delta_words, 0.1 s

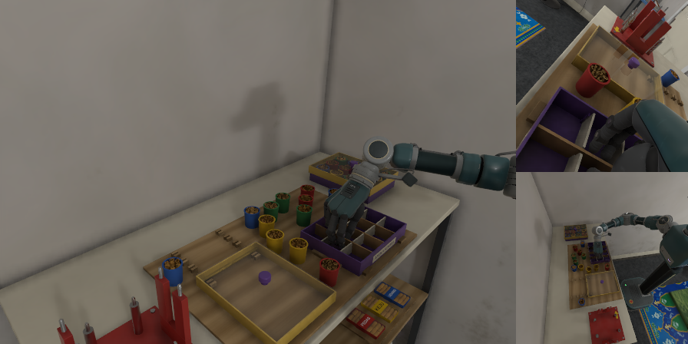R 214 523 732, -5 100 -4, -76 -6 -65, 14, tips 15 32 125, 24 61 126, 6 62 125, -10 40 63, -22 40 55. Base. Camera 1412, 1 43 90, 100 -2 0

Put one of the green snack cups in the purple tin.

R left 4 up 35 away 6 cw 2 open 11t500491500i500508500m500507500r500500502l500500501 B500500500
